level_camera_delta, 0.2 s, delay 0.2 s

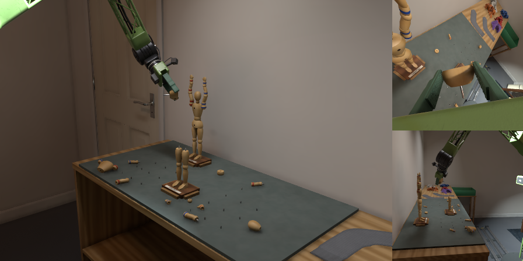R -80 292 1547, 58 68 -45, 7 -59 -81, 65. Base. Camera 1487, 0 28 96, 100 -1 0

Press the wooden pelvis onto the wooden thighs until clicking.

R522530397463514554490 B500500500
